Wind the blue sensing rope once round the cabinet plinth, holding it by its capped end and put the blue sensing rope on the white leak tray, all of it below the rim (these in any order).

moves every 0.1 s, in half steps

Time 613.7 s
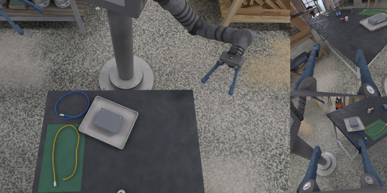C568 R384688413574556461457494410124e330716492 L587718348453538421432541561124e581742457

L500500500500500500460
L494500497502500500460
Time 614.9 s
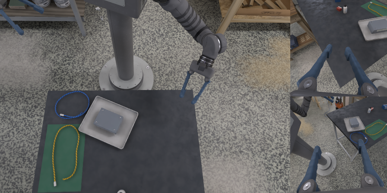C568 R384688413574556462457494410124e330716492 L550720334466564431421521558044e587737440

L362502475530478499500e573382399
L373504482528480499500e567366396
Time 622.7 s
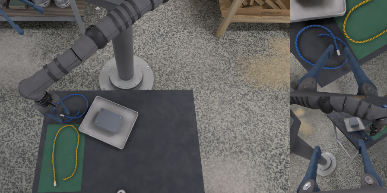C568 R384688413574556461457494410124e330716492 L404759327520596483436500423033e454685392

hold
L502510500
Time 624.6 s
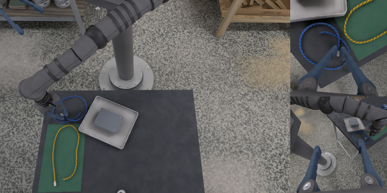C568 R384688413574556461457494410124e330716492 L404760327521596482436500423008e454685392

L494484505502498502500e524464465
L491460513503494508500e549432436
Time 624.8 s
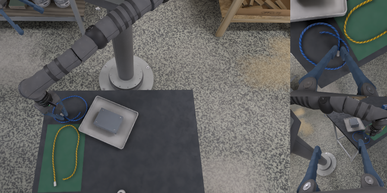C568 R384688413574556461457494410124e330716492 L404760327521596483436500423008e455684391

L485424524504490514500
L481398530506486519500
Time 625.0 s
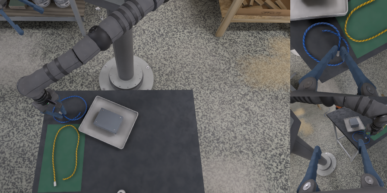C568 R384688413574556461457494410124e330716492 L403754329518597484439498421008e461675384

L480378534506482521500
L480366536507480525500
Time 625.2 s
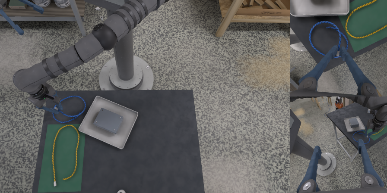C568 R384688413574555461457494410124e330716492 L401744332512598486443495418008e466666379

L484356536505478528500
L489352531505476528500
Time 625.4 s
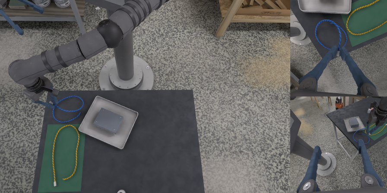C568 R384688413574555461457494410124e330716492 L399731335505599487449492414008e473657376

L498354522501476528500
L508360515499478526500
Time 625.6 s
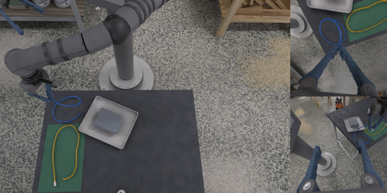C568 R384688413574555461457494410124e330716492 L399718337497599488457488411008e479649374

L517368506495480525500
L524374501495484523500
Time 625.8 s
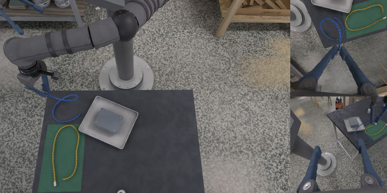C568 R384688413574555461457494410124e330716492 L400706338490598485464483408008e487642372

L532380498492486521500
L540382496494488521500
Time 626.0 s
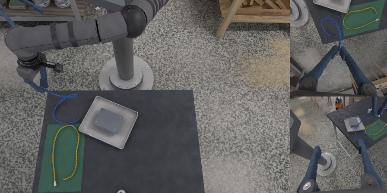C568 R384688413574555461457494410124e330716492 L402697338485597483468479408008e494636372

L548382495494492521500
L552378496496494519500
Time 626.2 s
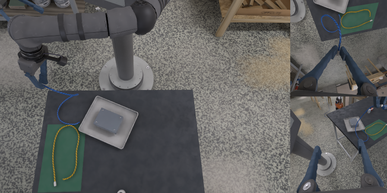C568 R384688413574555461457494410124e330716492 L407684338478595479474474407008e502631372

L558376497496496519500
L560376499498498516500
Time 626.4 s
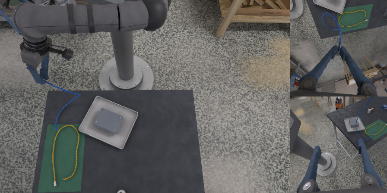C568 R384688413574555461457494410124e330716492 L412673337473594477477471407008e509627372

L564378497498502516500
L568382496500502514500
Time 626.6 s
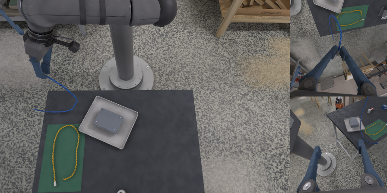C568 R384688413574555461457494410124e330716492 L418662337468592476478469408008e517623374

L572388496501504512500
L576394493501504512500
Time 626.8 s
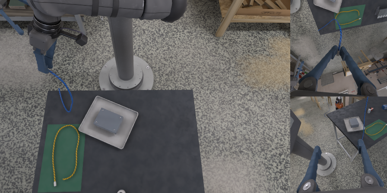C568 R384688413574555461457494410124e330716492 L424651337464590477479468408008e523620375

L577404489501504510500
L579414483499504508500
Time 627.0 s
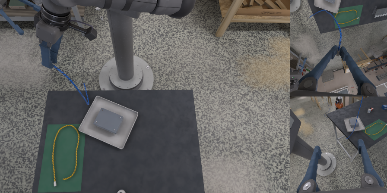C568 R384688413574555461457494410124e330716492 L431642336460589477479467408008e529618377

L580432477499502506500
L581446471500502504500
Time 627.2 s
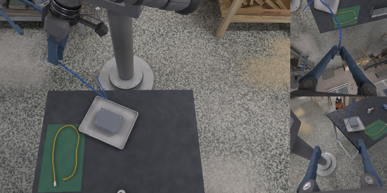C568 R384688413574555461457494410124e330716492 L438635335458588477479466408008e534617379

L585460464
L584472462500502500500
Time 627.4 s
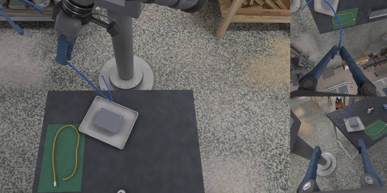C568 R384688413574555461457494410124e330716492 L444632332457587478479466408008e538616380

L584482458
L583490454500502498500
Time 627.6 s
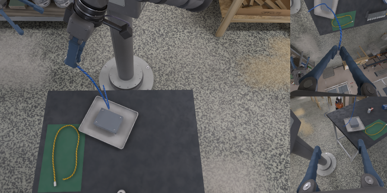C568 R384688413574555461457494410124e330716492 L454629328456587478478466409008e542616381

L579496453502502496500
L573498455504504496500
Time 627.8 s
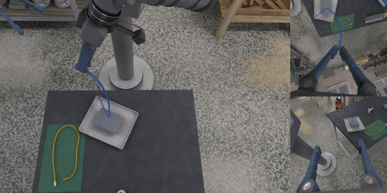C568 R384688413574555461457494410124e330716492 L461629324457588479477466409008e544617381

L568498460503506494500
L564498463504506496500
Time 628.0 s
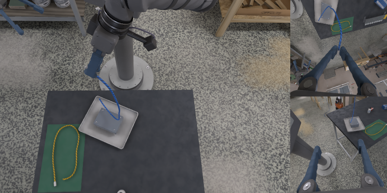C568 R384688413574556461457494410124e330716492 L466629321457588480476468409008e545617381

L555496468504508496500
L549496472504508496500
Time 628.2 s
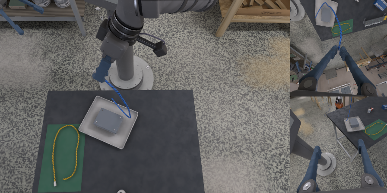C568 R384688413574556461457494410124e330716492 L473628317458589483472469409008e545617381

L540494477506508495500
L532494482504506496500
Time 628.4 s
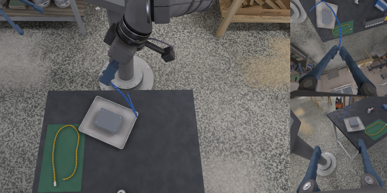C568 R384688413574556461457494410124e330716492 L477628315459590485470471409008e543616381

L524494485504506498500
L519496490
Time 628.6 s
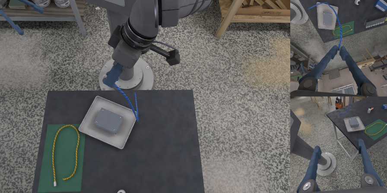C568 R384688413574556461457494410124e330716492 L479627314459590487468472409008e541615381

L511498495502502498500
hold
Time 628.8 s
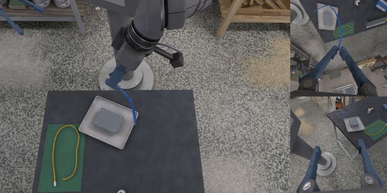C568 R384688413574556461457494410124e330716492 L481627313459591488467473410008e540615381

hold
hold
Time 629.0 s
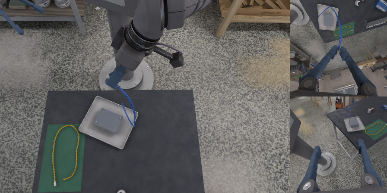C568 R384688413574556461457494410124e330716492 L481627313460591488466473410008e540615381

L502500498
hold
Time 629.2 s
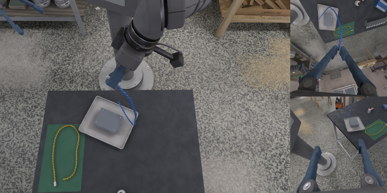C568 R384688413574556461457494410124e330716492 L481627313460591488466473410008e540615381

hold
hold
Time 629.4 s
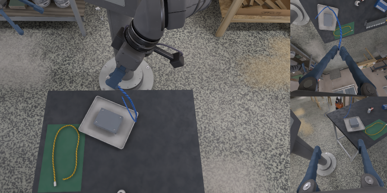C568 R384688413574556461457494410124e330716492 L481627313460591488466473410008e540615381

hold
hold
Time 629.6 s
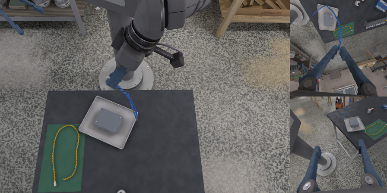C568 R384688413574556461457494410124e330716492 L481627313460591488467473410008e540615381

hold
hold
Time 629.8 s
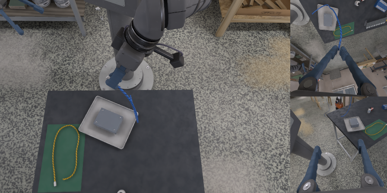C568 R384688413574556461457494410124e330716492 L481627313460591488467473410008e540615381

hold
hold
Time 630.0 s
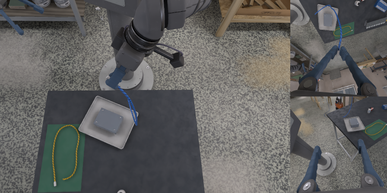C568 R384688413574556461457494410124e330716492 L481627313460591488466473410008e540615381

hold
hold
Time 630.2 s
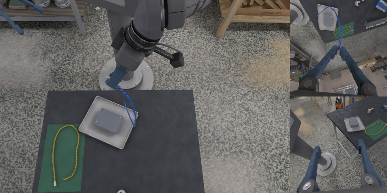C568 R384688413574556461457494410124e330716492 L481627313460591488466473410008e540615381

hold
hold
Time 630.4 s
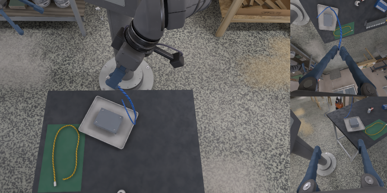C568 R384688413574556461457494410124e330716492 L481627313460591488466473410008e540615381

hold
hold
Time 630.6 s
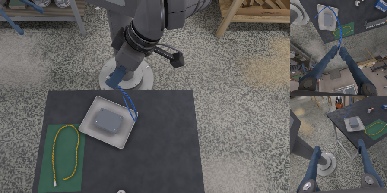C568 R384688413574556461457494410124e330716492 L481627313460591488466473410008e540615381

hold
hold
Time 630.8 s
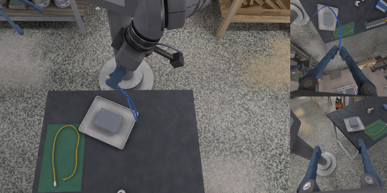C568 R384688413574556461457494410124e330716492 L481627313460591488467473410008e540615381

hold
hold
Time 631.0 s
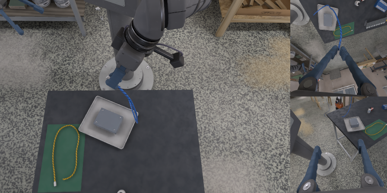C568 R384688413574556461457494410124e330716492 L481627313460591488467473410008e540615381

hold
hold
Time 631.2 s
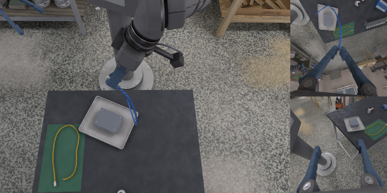C568 R384688413574556461457494410124e330716492 L481627313460591488467473410008e540615381

hold
hold
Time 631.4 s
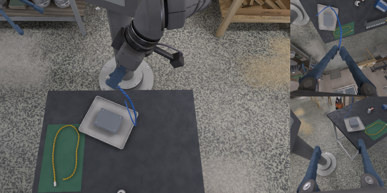C568 R384688413574556461457494410124e330716492 L481627313460591488467473410008e540615381

hold
hold
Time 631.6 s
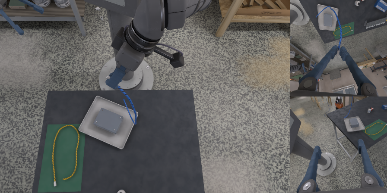C568 R384688413574556461457494410124e330716492 L481627313460591488467473410008e540615381

hold
hold
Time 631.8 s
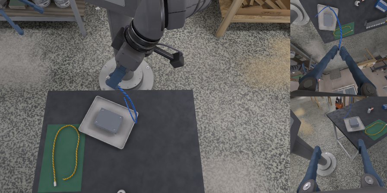C568 R384688413574556461457494410124e330716492 L481627313460591488467473410008e540615381

hold
hold
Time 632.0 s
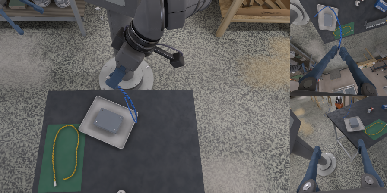C568 R384688413574556461457494410124e330716492 L481627313460591488467473410008e540615381

hold
hold
L498510500500504498500
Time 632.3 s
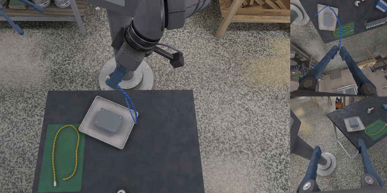C568 R384688413574556461457494410124e330716492 L481627313460591488466473410008e540615381

L496520498500508496500
L490534497499514494500
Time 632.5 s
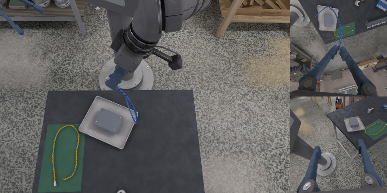C568 R384688413574556461457494410124e330716492 L480629313461591489463474411008e540615381

L485542496499516492500
L477552497499518488500
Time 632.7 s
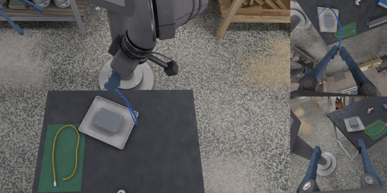C568 R384688413574556461457494410124e330716492 L479633312463592491458475413008e539616380

L472558499498518486500
L464564502498516486500
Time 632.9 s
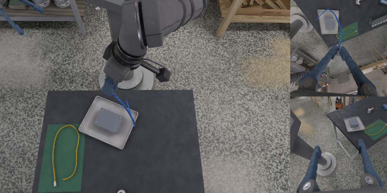C568 R384688413574556461457494410124e330716492 L476639312467594493452476416008e538618379

L458564505497514488500
L453560509495512489500
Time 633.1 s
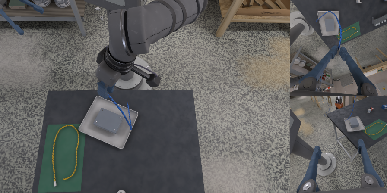C568 R384688413574556461457494410124e330716492 L472644313470595493448477418008e537619377

L451556512495510489500
L447550516493508489500
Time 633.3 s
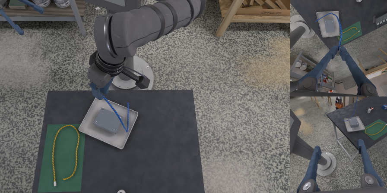C568 R384688413574556461457494410124e330716492 L469648313472596492445478420008e536621376

L446548518493506491500
L444544520493506493500
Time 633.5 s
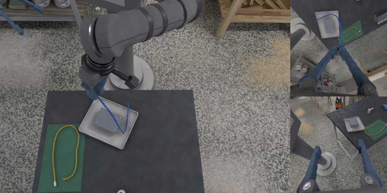C568 R384688413574556461457494410124e330716492 L463654315476597490442478422008e535622375

L444542520493508493500
L444540522493510495500
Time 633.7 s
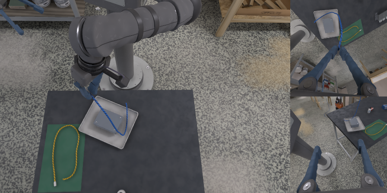C568 R384688413574556461457494410124e330716492 L458658317478597489439478424008e533623374

L446538524493514495500
L448536524491518495500
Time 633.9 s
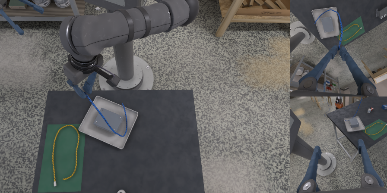C568 R384688413574556461457494410124e330716492 L454660319479597488437477426008e531624374

L450536524491522495500
L452534524492526497500
